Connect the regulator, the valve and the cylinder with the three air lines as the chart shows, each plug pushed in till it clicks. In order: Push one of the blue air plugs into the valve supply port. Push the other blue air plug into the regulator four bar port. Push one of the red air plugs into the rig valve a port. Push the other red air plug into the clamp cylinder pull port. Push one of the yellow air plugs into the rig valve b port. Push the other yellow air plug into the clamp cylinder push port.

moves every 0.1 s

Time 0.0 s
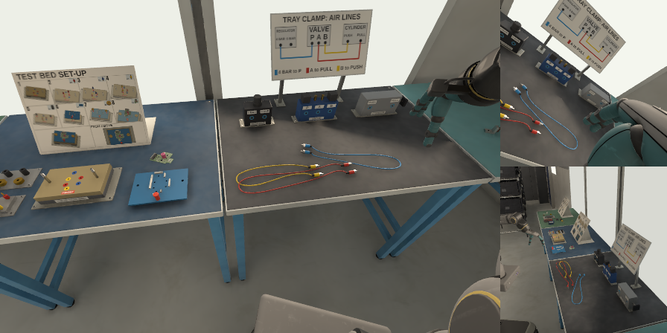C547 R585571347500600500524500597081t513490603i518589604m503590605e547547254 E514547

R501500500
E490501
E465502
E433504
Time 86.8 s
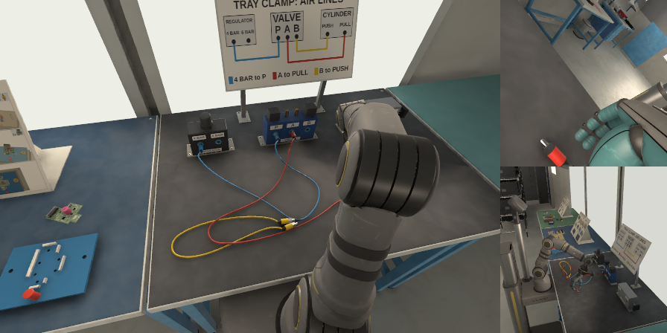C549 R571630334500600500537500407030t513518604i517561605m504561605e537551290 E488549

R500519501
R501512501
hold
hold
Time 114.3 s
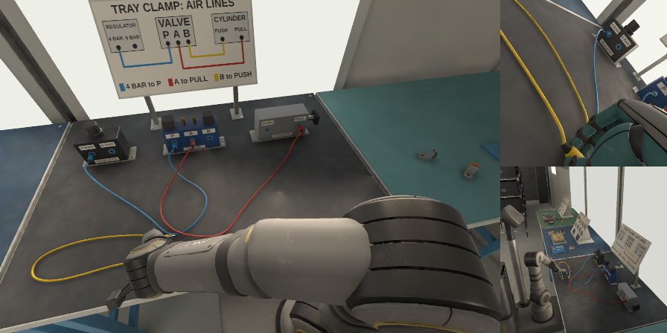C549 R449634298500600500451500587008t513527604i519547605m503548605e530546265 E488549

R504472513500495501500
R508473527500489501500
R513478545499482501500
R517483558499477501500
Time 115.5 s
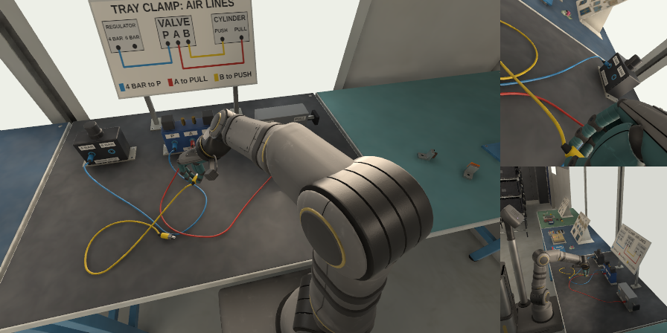C549 R463621347497600497405498530008t513528604i519547605m503548605e524547276 E488549

R515502560504465505500e438529552
R515505558503465505500
R515507553503467504500
R514507546502470503500
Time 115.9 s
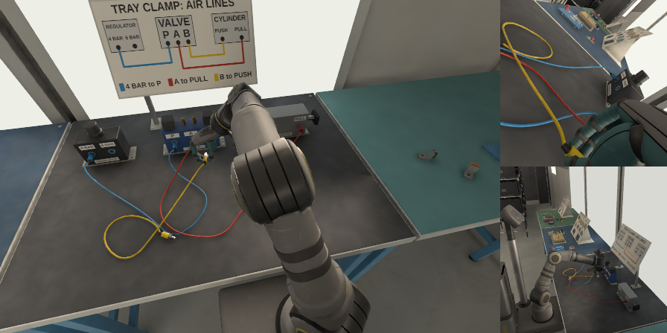C549 R467623365493600499400493493008t513528604i519547605m503548605e507557293 E488549

R512506536501476503500
R509504526501483502500
R506503516501490501500
hold
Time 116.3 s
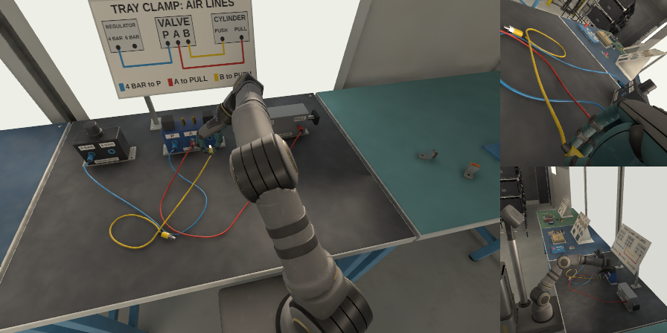C549 R470624373492600498404492474008t513528604i519547605m503548605e505567307 E488549

R502500503500498501500
hold
hold
hold
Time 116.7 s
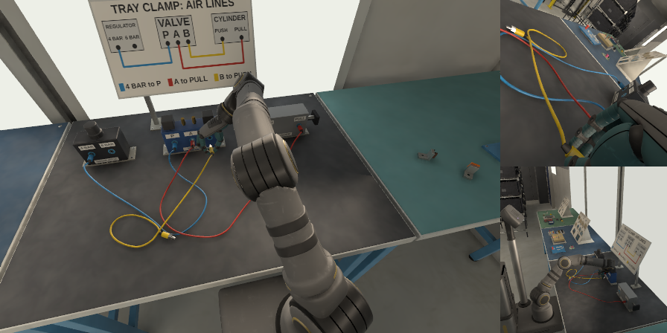C549 R470624374491600498404491473008t513528604i519547605m503548605e505568308 E488549

hold
hold
hold
hold
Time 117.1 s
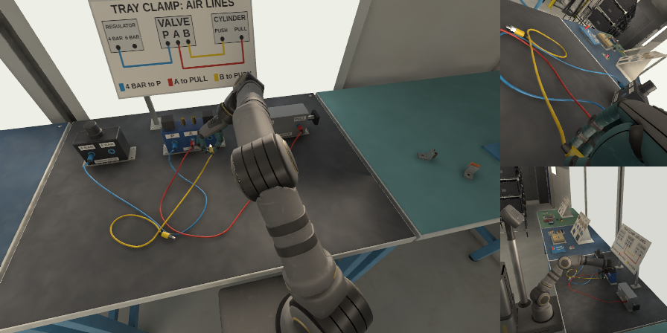C549 R470624374491600498404491473008t513528604i519547605m503548605e505568308 E488549

R499499507500503500500t503515495m500494497
R498499513499505500500
R497499519499507499500
R496499521499508500500
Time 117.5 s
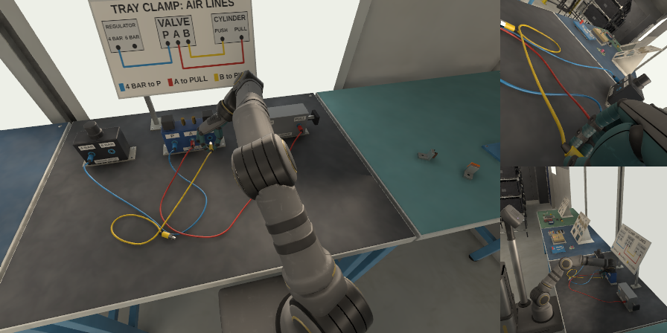C549 R469624378492600498403491478008t514527604i519547605m503548605e506570310 E488549

R497500519
R498500515
R498500512
R499500510
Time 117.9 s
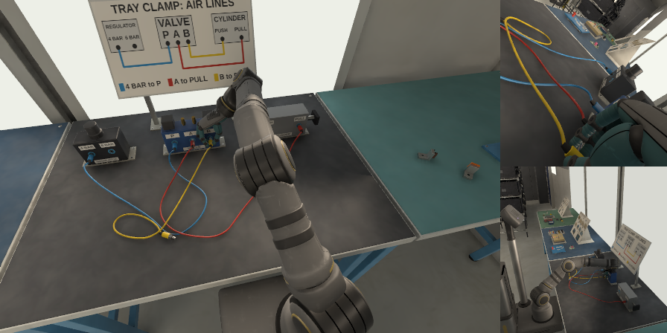C549 R468624383491600498402491482008t514527604i519547605m503548605e506574314 E488549

hold
hold
R501499503
hold
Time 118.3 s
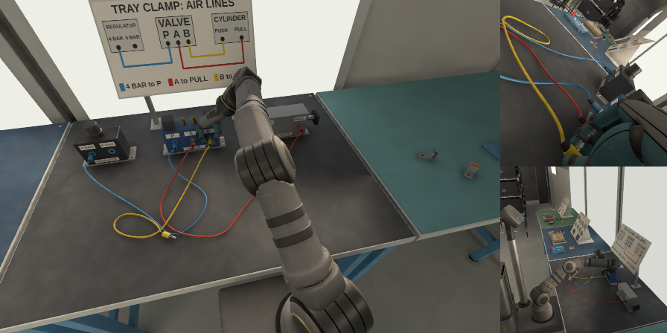C549 R467624384491600498402491482008t515528604i519548606m503548605e506575315 E488549

Rt500515495i498488495
hold
R502500503501498500500t501524490i497482492m501492496
R502500503501493500500t502534482i497475487m501488494
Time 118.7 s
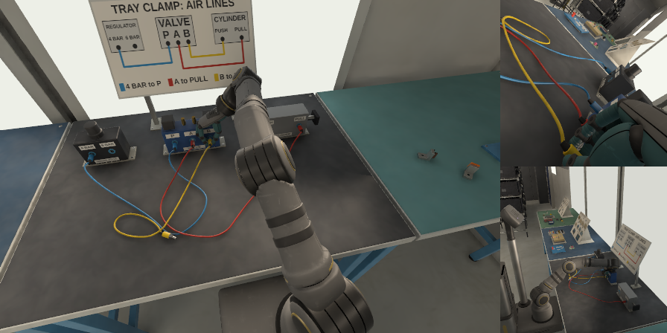C549 R468624384491600498402491481007t515528604i520547606m504548605e506575316 E488549

R503500504501491500500t502534481i497475486
R502500505t502534481i496474486m501487494
R502500507
R500500508
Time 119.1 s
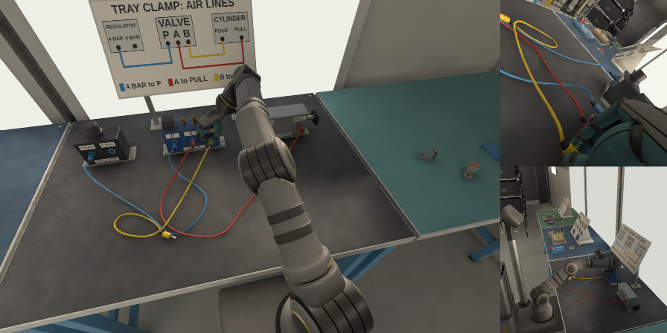C549 R468624385491600497404491474006t516529604i519547606m508547605e507578318 E488549

R500500509
R500501509
R500501509
R501501509
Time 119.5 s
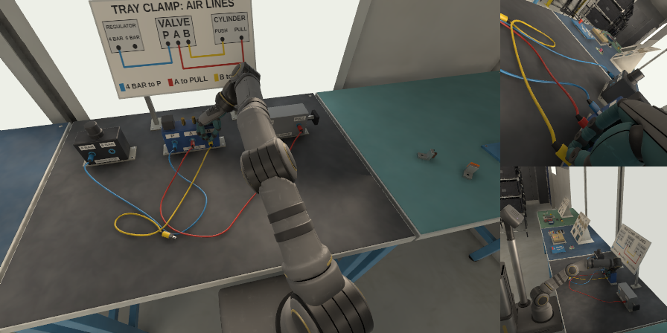C549 R467623387491600498404491474000t514538601i518542604m508545604e508581321 E488549

R502504506t501527485i498481489
R504505505t502517491i498483491m496492496
R505504502t502511495i498486493m496494497
R504504499t502506498i499489495m498495498
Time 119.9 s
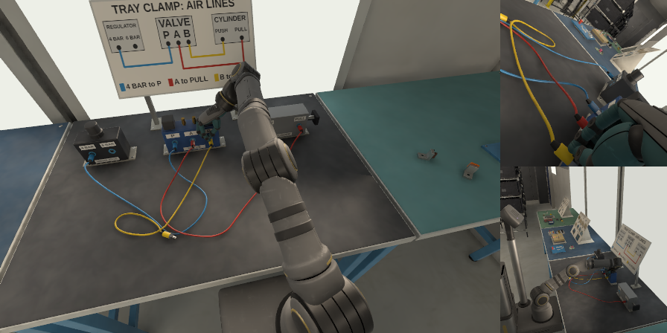C549 R467623387491600498404491474000t512541599i518542604m504545604e509582321 E488549

R503504499t502502500i499491497m500496499
Rt502497502i498495498m500497499
Rt501495503i498497499m499498500
hold
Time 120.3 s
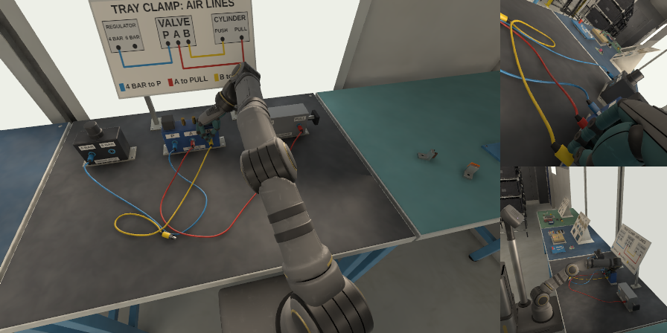C549 R467623386491600498404491474000t511541600i518543605m503545605e508580320 E488549

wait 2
R502501501
R501497500t502492503i499500500m500501500
R502497498t502486503i500507500m500507500
R503497495t501482504i501512500m500510500
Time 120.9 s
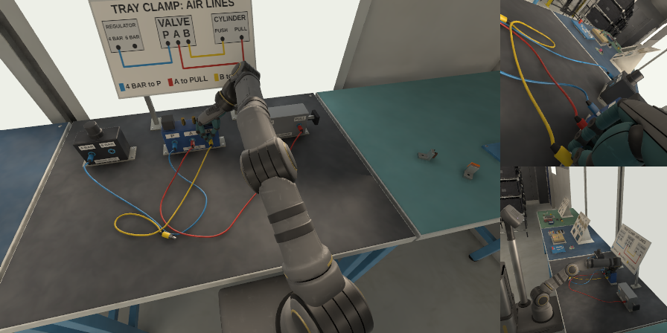C549 R467622386491600498404491474000t512537602i518545606m503547605e508580319 E488549

R503499493t501483503i500512500m500511500
R503499491t500491501m500506500
R503501492t500497500i499503500e494491491
R503504493
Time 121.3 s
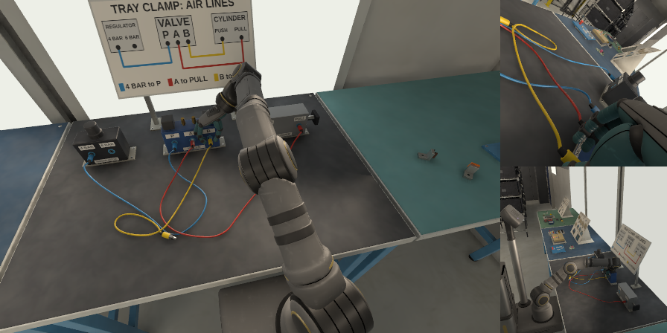C549 R468622383491600498404491474023t513522604i518557605m503557605e507576317 E488549

R502506495
R502508498
hold
hold
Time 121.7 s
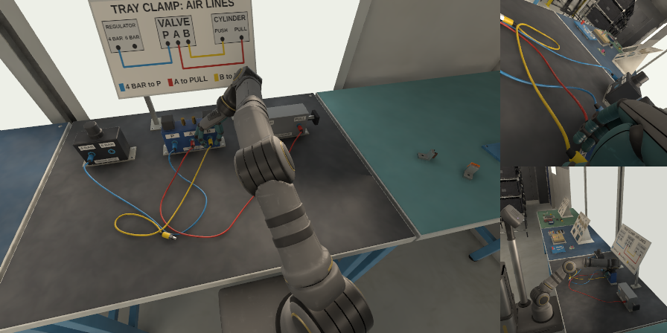C549 R470625386491600498404491475023t512522604i518557605m503557605e507576319 E488549

hold
hold
Rt500503500i500497500m500498500
Rt500505500i500495500m500495500
Ri500495500
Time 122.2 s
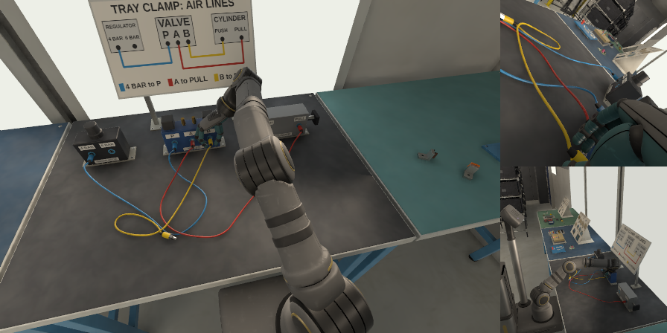C549 R470625386491600498404491475018t513524604i518554605m503555605e507576319 E488549

Rt500504500i500494500m500495500
Rt500504500i500494500m500495500
Rt500504500i500494500m500495500
Rt500499500i500494500m500499500
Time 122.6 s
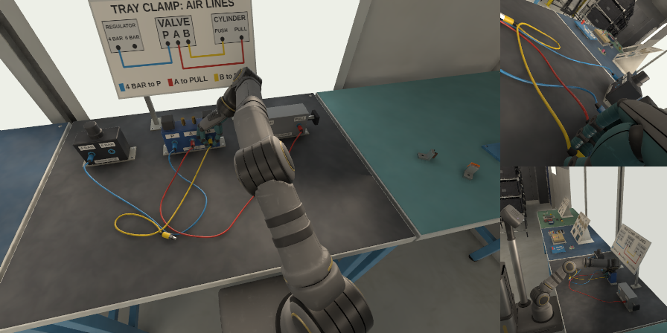C549 R470625386491600498404491475009t513527605i518548606m503550606e507576319 E488549

Rt500499500i500493499m500501500
Rt500502500m500499500
Rt501509498i499494498m500496499
Rt501514496i499491496m500494498
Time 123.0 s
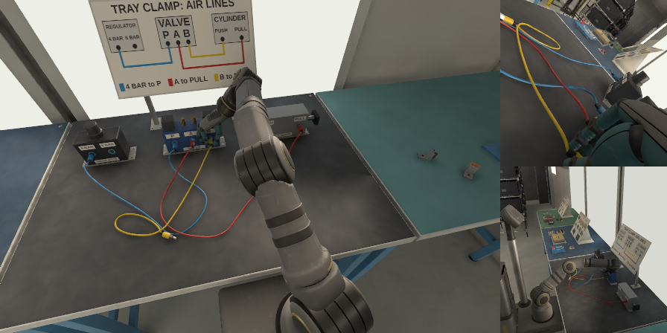C549 R470625386491600498404491475008t513527605i518545606m503549606e507576319 E488549

Rt502518494i499488495m501493497
hold
Rt501512496i499491496m500496498
R500500501t499513496i498491496m500496498
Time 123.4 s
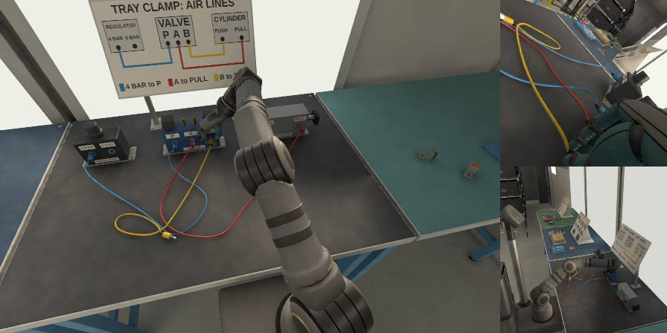C549 R470625386491600498404491475005t515529605i518544606m503548605e507576319 E488549

Rt499514495i498490496m500495498
Rt499513495i499491496
R501499502t500514495i500490496
R501499503t500515494i499489495
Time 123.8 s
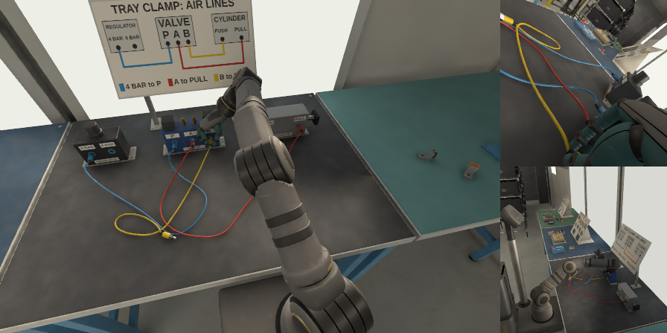C549 R470625386491600498404491475005t515529604i518544606m503548605e507576319 E488549

R501499505
R501499506
R500499508t499515495
R500500510
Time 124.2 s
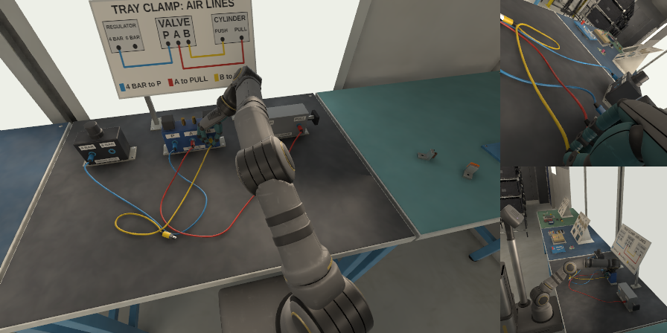C549 R470625387491600497404491474004t516530604i516545606m503548606e508577321 E488549

R500500510
R500501510
R501501510
R502501510
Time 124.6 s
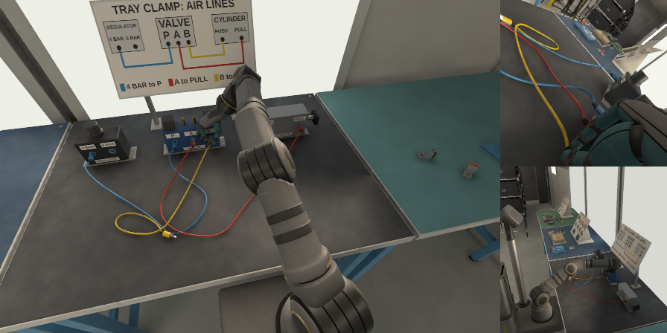C549 R470624388491600497404491474004t518531604i517546606m503548606e508579323 E488549

R503501510
R503502509
R503502507
R502502504
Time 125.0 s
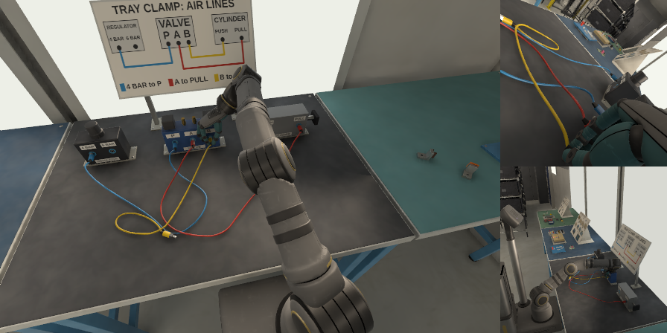C549 R470624388491600497404491474004t518532604i517547606m503549606e509580323 E488549

hold
R502501504
hold
hold
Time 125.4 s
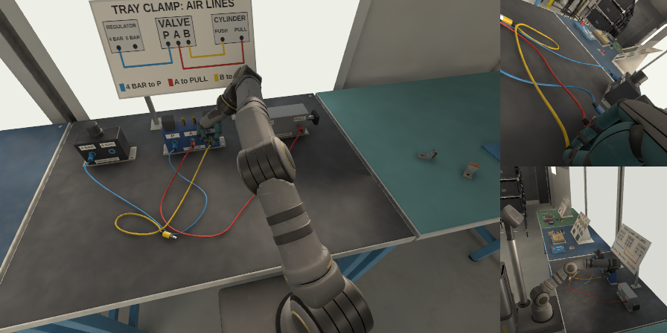C549 R470624387491600497404491474004t518532604i516547606m503549606e508578322 E488549

hold
R502501504t497510497i500489497m500495498
R502501503t499503499i500496499m500498499
R502501502t500499500i500501500m500501500
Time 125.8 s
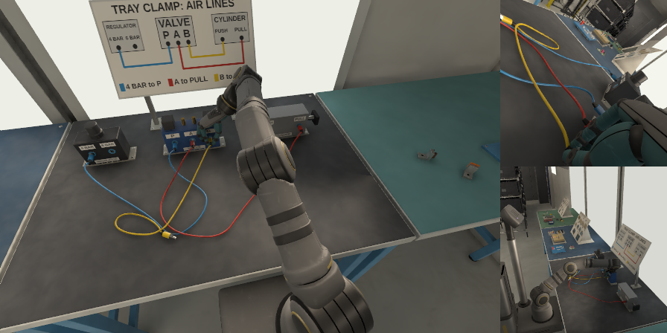C549 R470624387491600497404491474005t518532604i517548607m503550606e508578321 E488549

R503502501t500499500m500501500
R502501500t500498500i499502500m500501500
R502499499t499497500i499502499m500502500
R503491496t499494500i499506499m500505499
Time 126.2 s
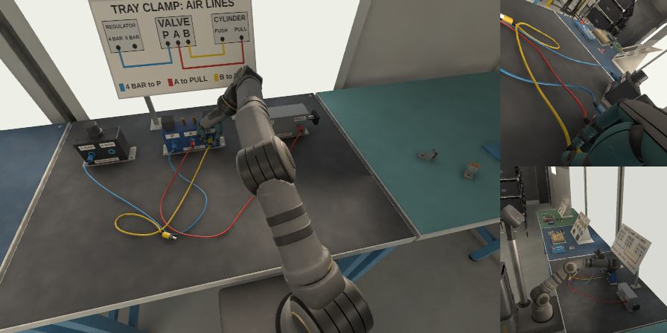C549 R471624387491600498404491475011t518529604i516551606m503553606e508577320 E488549

R505481490500499500500t497489500i500513498m500510498
R508478476501494499500t496491500i501512498
R509481461501489499500t496494500i502506500m500504500
R504488447502482498500i501500500e494466463
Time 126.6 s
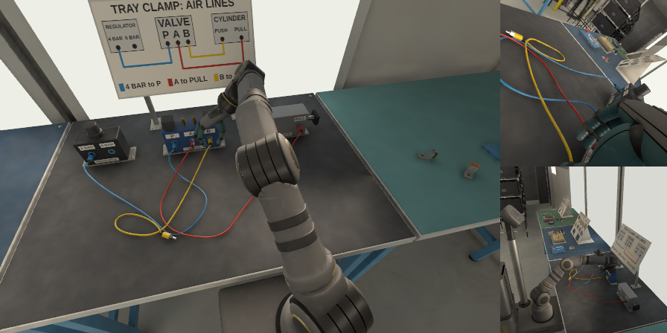C549 R473619379492600499405492468030t514520604i517562605m503561605e508571315 E488549

R497495438502477498500e493468459
R486500433502473497500t499499500
R477504431501471497500
R470506431501470497500
